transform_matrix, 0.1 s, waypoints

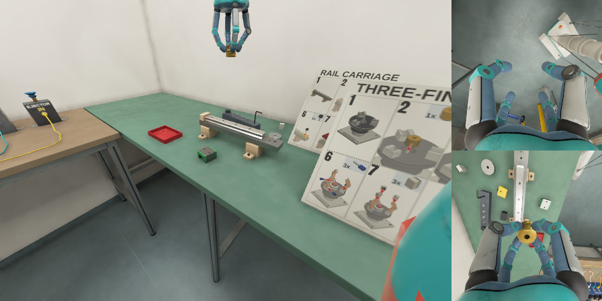R 537 -373 327, 0 -1 -100, 43 90 -1, 24, tips 0 -19 123, 19 0 123, 0 18 123, -17 0 122. L 401 319 400, 0 0 -100, 0 -100 0, 66, tips 0 40 123, 39 0 123, 0 -39 123, -39 0 123. Base. Head -38 33. Camera 147 -54 318, 66 -51 -55, -61 -79 0
right matrix: -0.903 0.430 -0.004 0.537 0.430 0.903 -0.007 -0.373 0.000 -0.008 -1.000 0.327; gripper: 0.024; thumb: 0.000 -0.019 0.123; index: 0.019 0.000 0.123; middle: 0.000 0.018 0.123; ring: -0.017 0.000 0.122
left matrix: 1.000 0.000 0.000 0.401 0.000 -1.000 0.001 0.319 0.000 -0.001 -1.000 0.400; gripper: 0.066; thumb: 0.000 0.040 0.123; index: 0.039 0.000 0.123; middle: 0.000 -0.039 0.123; ring: -0.039 0.000 0.123
base: 0.000 0.000 0.000
head: -0.656 0.576

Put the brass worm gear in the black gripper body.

right matrix: -0.902 0.432 -0.006 0.536 0.432 0.902 -0.013 -0.373 -0.001 -0.014 -1.000 0.328; gripper: 0.009; thumb: 0.000 -0.002 0.114; index: -0.006 -0.001 0.109; middle: 0.001 -0.005 0.109; ring: 0.005 -0.001 0.110
left matrix: 1.000 0.000 -0.001 0.401 0.000 -1.000 0.000 0.319 -0.001 0.000 -1.000 0.400; thumb: 0.000 0.041 0.123; index: 0.040 0.000 0.123; middle: 0.000 -0.040 0.123; ring: -0.040 0.000 0.123
base: 0.001 0.006 -0.142
head: -0.653 0.576
